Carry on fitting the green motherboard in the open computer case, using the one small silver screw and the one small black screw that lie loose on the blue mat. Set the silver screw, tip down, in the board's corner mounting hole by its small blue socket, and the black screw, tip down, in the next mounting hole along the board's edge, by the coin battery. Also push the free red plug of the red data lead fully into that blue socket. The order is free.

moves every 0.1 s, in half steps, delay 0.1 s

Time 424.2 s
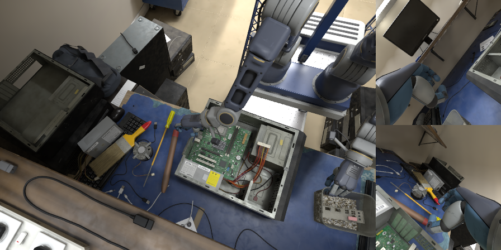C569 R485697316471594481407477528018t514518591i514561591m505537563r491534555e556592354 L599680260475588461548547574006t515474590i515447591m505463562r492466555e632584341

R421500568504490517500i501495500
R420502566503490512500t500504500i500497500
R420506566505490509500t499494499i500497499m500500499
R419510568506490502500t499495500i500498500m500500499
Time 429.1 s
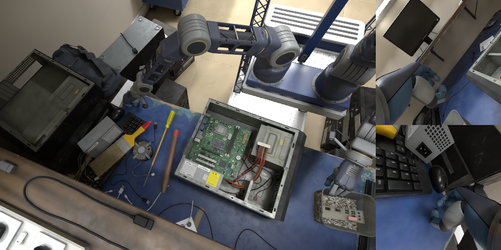C569 R418739368500600500400500495006t515527590i515553592m505536562r492534555e500634377 L599680260475588461548547574006t515474590i515447591m505463562r492466555e632584341

hold
R499498502
hold
R499498502
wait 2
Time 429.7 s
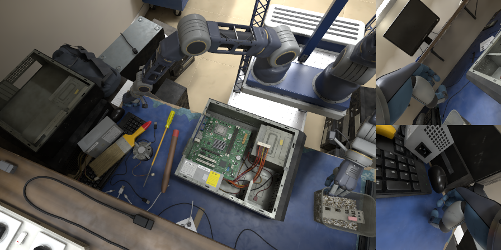C569 R417739369500600500400500495005t515527590i515553592m505536562r492534555e500634377 L599680260475588461548547574006t515474590i515447591m505463562r492466555e632584341

hold
hold
R502496501
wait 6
Rt500504501i501495500
hold
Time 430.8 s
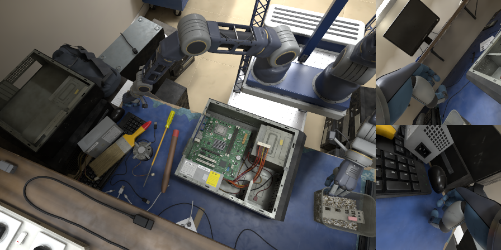C569 R417739368500600500400500495005t515527590i515552592m505536562r492534555e500634377 L599680260475588461548547574006t515474590i515447591m505463562r492466555e632584341

Rt500504500i501494499
Rt500503500i500494500
Rt500503500i500495500
Ri500499500
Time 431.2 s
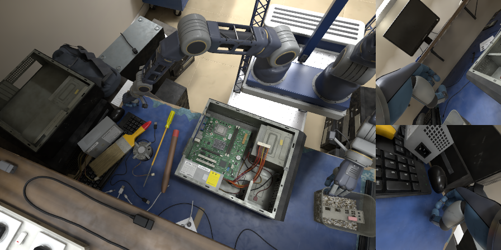C569 R417739368500600500400500495000t515531591i515546592m505536562r492534555e500634377 L599680260475588461548547574006t515474590i515447591m505463562r492466555e632584341

Rt500500498i500499498m500500499r500500499
R502500501m500500498r500500498
Rt500499499
Rt500501500i500497500m500500498r500500498
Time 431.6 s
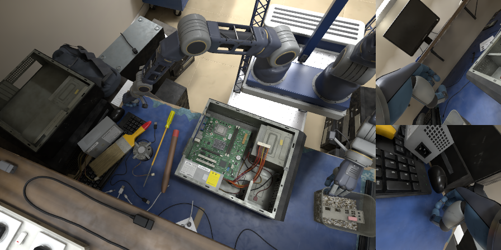C569 R417739368500600500400500495000t514530590i516545591m505537561r492534554e500634377 L599680260475588461548547574006t515474590i515447591m505463562r492466555e632584341

hold
Ri500498500
Rm500500499
R502496501t500502500
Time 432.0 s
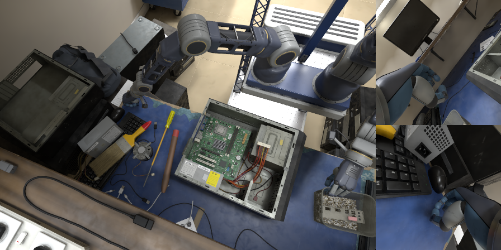C569 R417739368500600500400500495000t514531590i516545592m505537559r492534553e500634377 L599680260475588461548547574006t515474590i515447591m505463562r492466555e632584341

R502494501
R502488501
R501482503
R501478503
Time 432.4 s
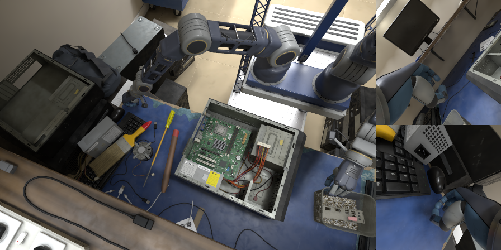C569 R417738368500600500400500495000t514531591i516545592m505537559r492534553e500634377 L599680260475588461548547574006t515474590i515447591m505463562r492466555e632584341

R502476501
R502480501
hold
hold
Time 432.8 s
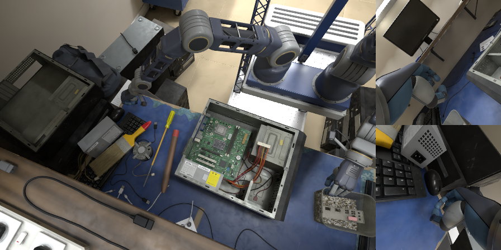C569 R417734368500600500400500495000t514531591i516545592m505537559r492534553e501631377 L599680260475588461548547574006t515474590i515447591m505463562r492466555e632584341

hold
R500474500500494500500
R503450499500488500500
R516428494500482504500
R533420484499476508500
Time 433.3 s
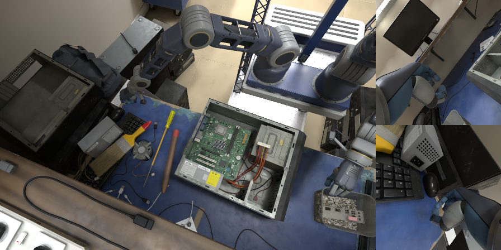C569 R417729368500600500400500491000t514531591i516545592m505537559r492534553e503627380 L599680260475588461548547574006t515474590i515447591m505463562r492466555e632584341

R553428473498472514500
R570446463496472520500
R580456456495474522500
R581460454497476523500
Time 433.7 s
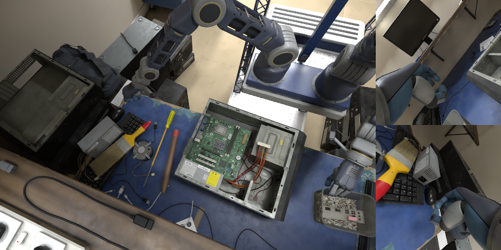C569 R430713361487599497406487470000t514531591i516545592m505537559r492534553e514610390 L599680260475588461548547574006t515474590i515447591m505463562r492466555e632584341

R581462454497474523500
R582464455497474523500e536466522
R585466454495474522500e535468515
R586468452496472520500e533470503
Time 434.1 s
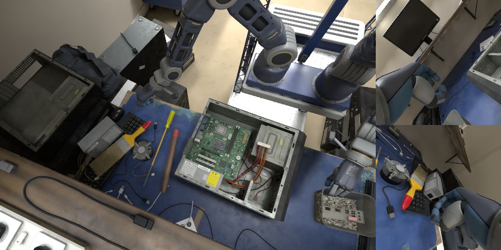C569 R445706351473596492415472455000t514531591i516545592m505537559r492534553e521603393 L599680260475588461548547574006t515474590i515447591m505463562r492466555e632584341

R587472450498472514500e533474499
R588478451501470509500
R589484449503468503500
R588490446505468498500
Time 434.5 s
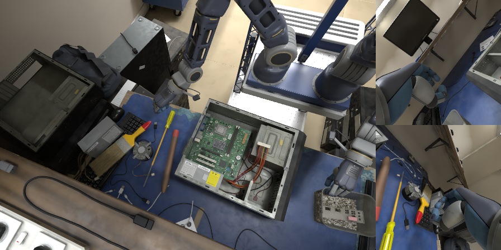C569 R466700339465592483433463436000t514531591i516545592m505537559r492534553e530596392 L599680260475588461548547574006t515474590i515447591m505463562r492466555e632584341

R588494446506468496500
R589496449507468494500 L499500502
R590496447507470494500 L485504504499506502500
R588496446507470494500 L466510509497512503500
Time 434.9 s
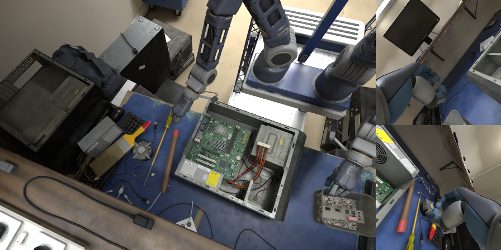C569 R483699328471594480447467422000t514531591i516545592m505537559r492534553e534593390 L599680260475588461548547574006t515474590i515447591m505463562r492466555e632584341

R588496446509468495500 L443516512493518506500
R588496446509468493500 L426522516492522508500
R588496446510470491500 L420526518492526508500
R588496446514472488500 L417526521492528509500
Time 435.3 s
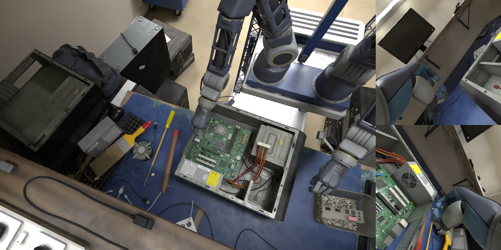C569 R503698316479596481466474409000t514531591i516545592m505537559r492534553e540590385 L587684262466586461555551566006t515474590i515447591m505463562r492466555e627587335

R586498445516472487500 L415526525492528509500
R584498445519474486500 L417526527492528509500
R584498447519476486500 L423526528492528509500
R579498451516478487500 L433524526494524508500
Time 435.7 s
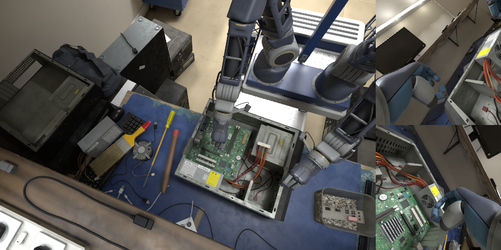C569 R522698304491599490484488402000t514531591i516545592m505537559r492534553e542589380 L568690267453581464564559550006t515474590i515447591m505463562r492466555e618594326

R561498463513482490500 L449518522495518507500
R541496474509488493500 L465510516496514505500
R523498488504494495500 L483504508
hold
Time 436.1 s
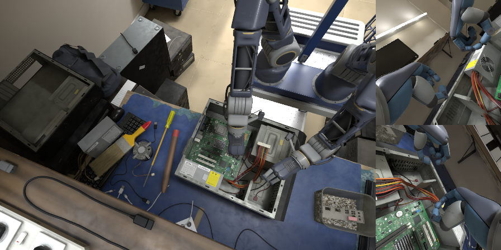C569 R536698295500600500498500400000t514531591i516545592m505537559r492534553e540591375 L555694272444577469568564537006t515474590i515447591m505463562r492466555e611600321

hold
hold
hold
R501498503500492500500
R501498503500484500500
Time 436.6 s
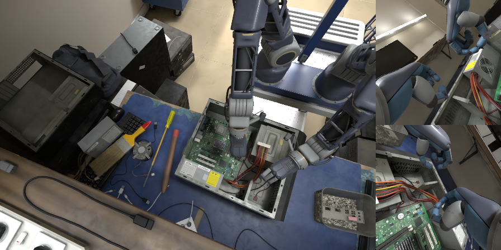C569 R537698295501600500498500400000t514531591i516545592m505537559r492534553e540591375 L555694272444577469568564537006t515474590i515447591m505463562r492466555e611600321

R499498502500476500500
R500498500500470500500
R500498500500468500500
R502498501500468500500
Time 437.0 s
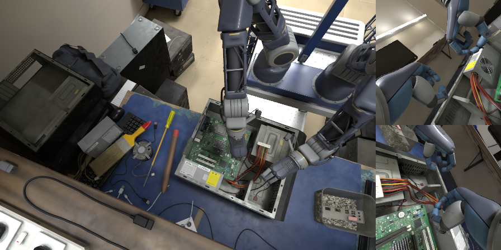C569 R537698295500600500515500401000t514531591i516545592m505537559r492534553e529597381 L555694272444577469568564537006t515474590i515447591m505463562r492466555e611600321

R501498503500468500500
R501498503498468499500e446550518
R501498503498468499500
R502498501500468500500
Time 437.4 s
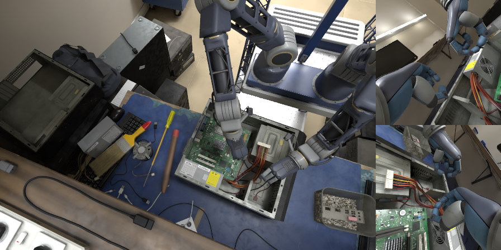C569 R537698295500600500539500408000t514531591i516545592m505537559r492534553e516608386 L555694272444577469568564537006t515474590i515447591m505463562r492466555e611600321

R502498501500468500500
R502498501500470500500
R501500503500476500500
R501500503500484500500
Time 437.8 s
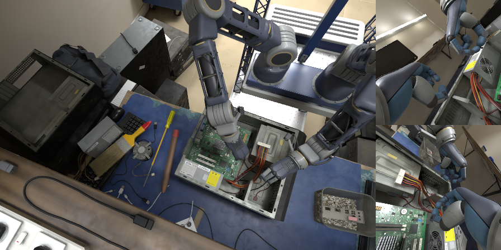C569 R537698295500600500559500420000t514531591i516545592m505537559r492534553e507619387 L555694272444577469568564537006t515474590i515447591m505463562r492466555e611600321

R502498501500492500500
hold
hold
hold
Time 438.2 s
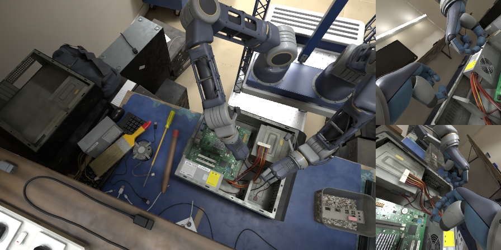C569 R537698295500600500565500424000t514531591i516545592m505537559r492534553e505622387 L555694272444577469568564537006t515474590i515447591m505463562r492466555e611600321

hold
R502508501496508498500
R502522501494516498500
R502532501491524496500
R503538499489530495500
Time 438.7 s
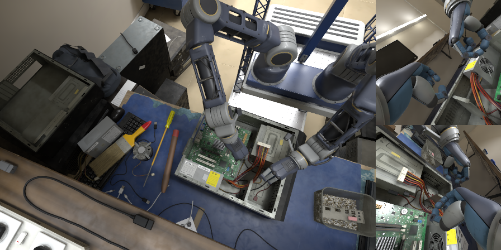C569 R537702294502600497559497419000t514531591i516545592m505537559r492534553e505622387 L555694272444577469568564537006t515474590i515447591m505463562r492466555e611600321

R503542499487532495500
R503544499487532495500
R503546499487532495500
R503548499487532495500
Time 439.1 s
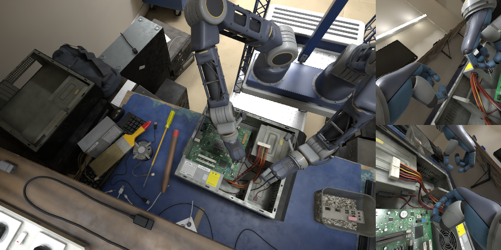C569 R537711293504599487538487408000t514531591i516545592m505537559r492534553e509617384 L555694272444577469568564537006t515474590i515447591m505463562r492466555e611600321

R503556499491526496500
R500564500494518498500
R500560500496510498500
R502548501
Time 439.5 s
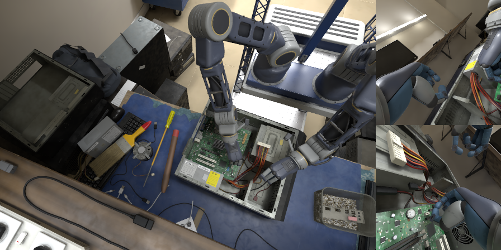C569 R537725293505598481521480404000t514531591i516545592m505537559r492534553e512616371 L555694272444577469568564537006t515474590i515447591m505463562r492466555e611600321

R502538501
R501530503
R501516503
hold
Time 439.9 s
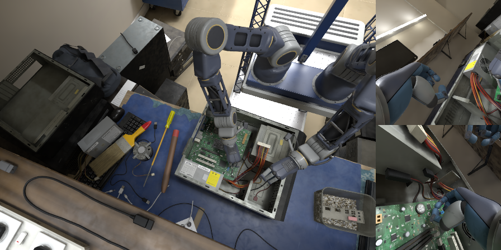C569 R537733293505598480520480404000t514531591i516545592m505537559r492534553e509623366 L555694272444577469568564537006t515474590i515447591m505463562r492466555e611600321

hold
hold
R502498501
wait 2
R500502500
R501508498
R503510499
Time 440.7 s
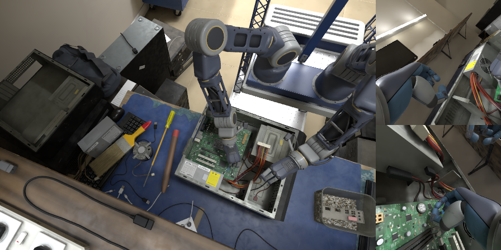C569 R537733293505598480520480404000t514531591i516545592m505537559r492534553e508624365 L555694272444577469568564537006t515474590i515447591m505463562r492466555e611600321

R503510499
hold
hold
Ri501497498
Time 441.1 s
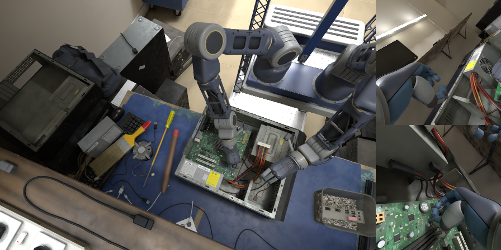C569 R538735292505598480520480404000t514531591i516545592m505537559r492534553e508626364 L555694272444577469568564537006t515474590i515447591m505463562r492466555e611600321

hold
hold
R501496503
hold
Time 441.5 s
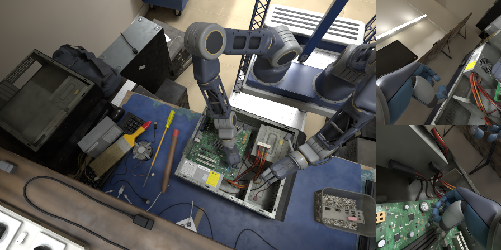C569 R537735292505598480520480404000t514531591i516545592m505537559r492534553e508626364 L555694272444577469568564537006t515474590i515447591m505463562r492466555e611600321

R500496504
R499496506
hold
hold
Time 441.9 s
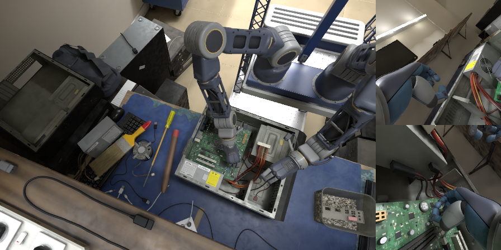C569 R537735293505598480520480404000t514531591i516545592m505537559r492534553e508625364 L555694272444577469568564537006t515474590i515447591m505463562r492466555e611600321

R502500501
hold
R502502501
hold
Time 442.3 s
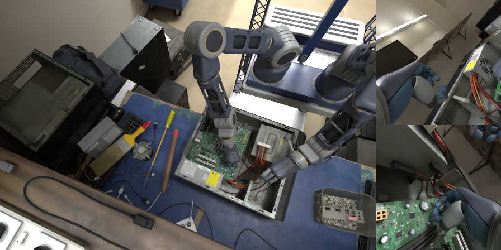C569 R537735293505598480520480404000t514531591i516545592m505537559r492534553e508625364 L555694272444577469568564537006t515474590i515447591m505463562r492466555e611600321

hold
R501498503
hold
hold
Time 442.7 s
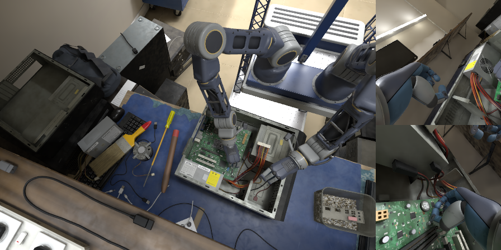C569 R537736293505598480520480404000t514531591i516545592m505537559r492534553e508626364 L555694272444577469568564537006t515474590i515447591m505463562r492466555e611600321

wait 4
R501498498
hold
R502498501
hold
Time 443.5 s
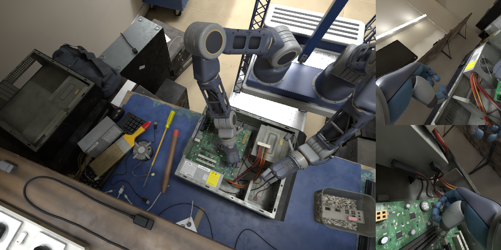C569 R537735293505598480520480404000t514531591i516545592m505537559r492534553e508626364 L555694272444577469568564537006t515474590i515447591m505463562r492466555e611600321

hold
hold
hold
hold
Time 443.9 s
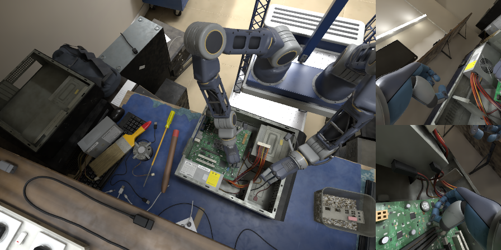C569 R537735293505598480520480404000t514531591i516545592m505537559r492534553e508626364 L555694272444577469568564537006t515474590i515447591m505463562r492466555e611600321

hold
hold
hold
R502500501
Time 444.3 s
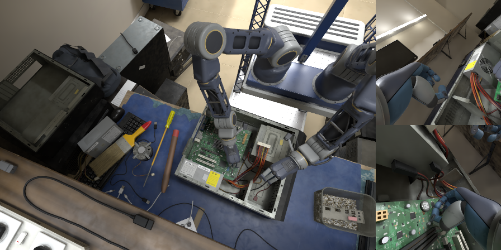C569 R537735293505598480520480404000t514531591i516545592m505537559r492534553e508626364 L555694272444577469568564537006t515474590i515447591m505463562r492466555e611600321

hold
hold
hold
R499498502
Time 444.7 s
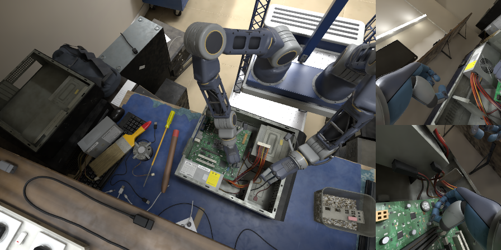C569 R538736293505598480520480404000t514531591i516545592m505537559r492534553e508626364 L555694272444577469568564537006t515474590i515447591m505463562r492466555e611600321

hold
hold
hold
hold
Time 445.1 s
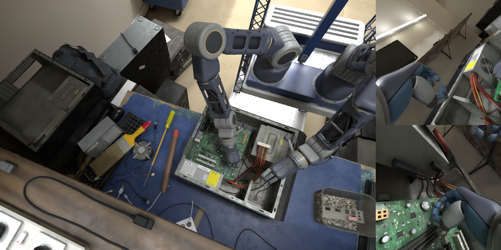C569 R537736293505598480520480404000t514531591i516545592m505537559r492534553e508626364 L555694272444577469568564537006t515474590i515447591m505463562r492466555e611600321

hold
hold
R501498503
R500498504
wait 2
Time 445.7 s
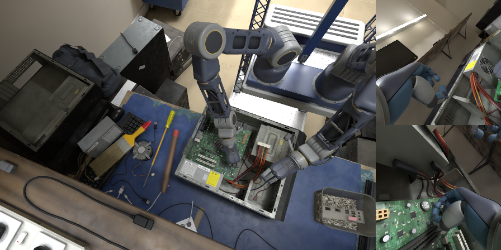C569 R537736293505598480520480404000t514531591i516545592m505537559r492534553e508626364 L555694272444577469568564537006t515474590i515447591m505463562r492466555e611600321

hold
hold
hold
hold
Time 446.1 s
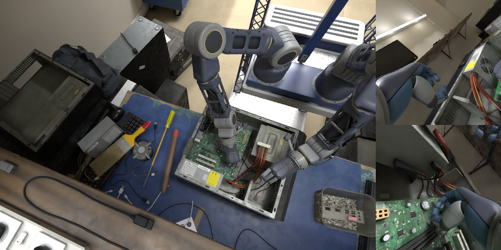C569 R537736294505598480520480404000t514531591i516545592m505537559r492534553e508626364 L555694272444577469568564537006t515474590i515447591m505463562r492466555e611600321

hold
L491502501498506495500
L480504500497512488500
L474508500494518482500e486502507
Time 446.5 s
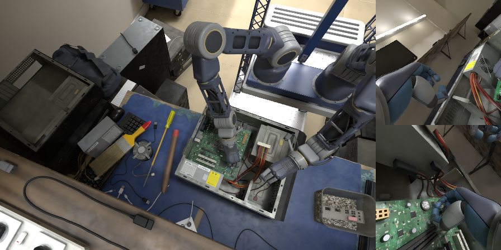C569 R537736294505598480520480404000t514531591i516545592m505537559r492534553e508626364 L554695272445578470569563535006t515474590i515447591m505463562r492466555e611600321

L470510500494522478500
L468514497493524475500
L469514496493524475500
L474518495493524475500
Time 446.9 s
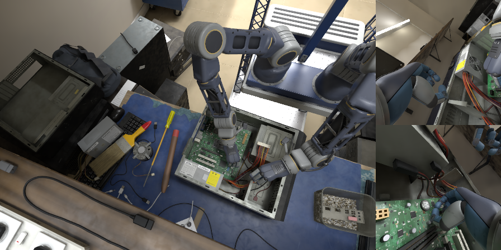C569 R537736294505598480520480404000t514531591i516545592m505537559r492534553e508626364 L548698271453585474583552521006t515474590i515447591m505463562r492466555e608601322

L477520497493524475500
L480524496493524475500
L483524495494522478500
L487518495494518482500
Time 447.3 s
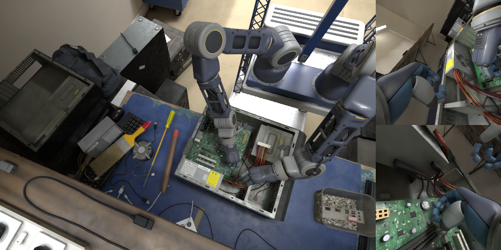C569 R537736294505598480520480404000t514531591i516545592m505537559r492534553e508626364 L543703270466591477593536502006t515474590i515447591m505463562r492466555e605603320

L491512496497512488500
L496506498498506495500
hold
L502498501500500500500
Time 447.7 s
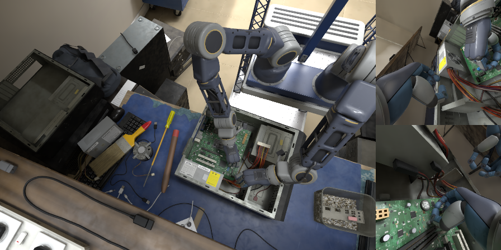C569 R537736294505598480520480404000t514531591i516545592m505537559r492534553e508626364 L540706269472593478596526492006t515474590i515447591m505463562r492466555e603606319

hold
hold
hold
hold
hold
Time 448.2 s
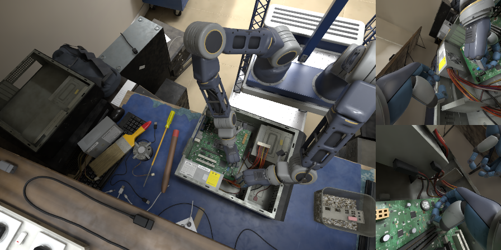C569 R537736294505598480520480404000t514531591i516545592m505537559r492534553e508626364 L541706269472594478596526492006t515474590i515447591m505463562r492466555e603606319

hold
hold
hold
hold
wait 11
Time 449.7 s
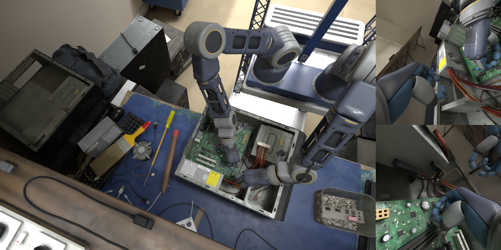C569 R537736294505598480520480404000t514531591i516545592m505537559r492534553e508626364 L541706269472594478596526492006t515474590i515447591m505463562r492466555e603606319

hold
hold
hold
hold
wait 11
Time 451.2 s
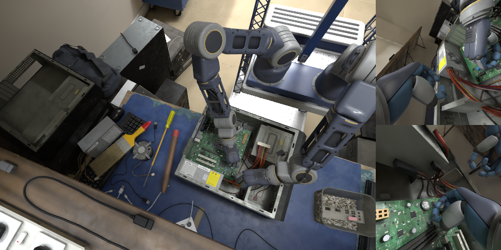C569 R537736294505598480520480404000t514531591i516545592m505537559r492534553e508626364 L541706269472594478596526492006t515474590i515447591m505463562r492466555e603606319

hold
hold
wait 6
R501500503
hold
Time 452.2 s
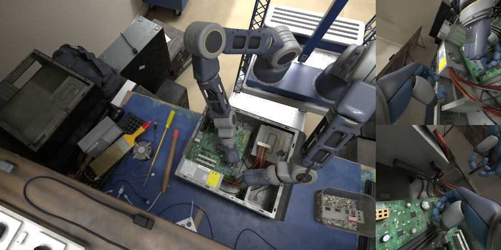C569 R537736294505598480520480404000t514531591i516545592m505537559r492534553e508626364 L541706269472594478596526492006t515474590i515447591m505463562r492466555e603606319

hold
hold
hold
hold
hold
